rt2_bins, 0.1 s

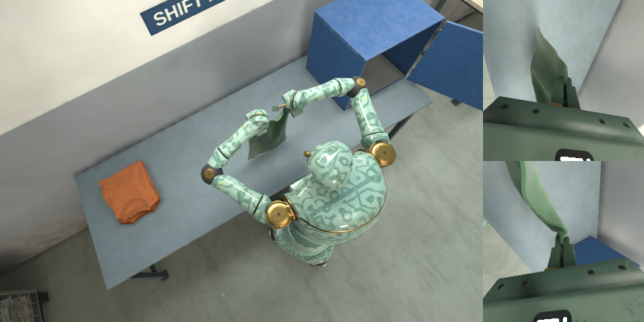R 472 -97 441, 42 -18 -89, 90 0 43, 3. L 474 107 442, 43 -6 -90, 90 2 43, 3. Base. Camera -120 364 1547, 39 -10 -92, -48 -87 -11

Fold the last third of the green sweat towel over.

0 128 128 128 128 128 128 255 128 128 128 128 128 128 255 128 128 128
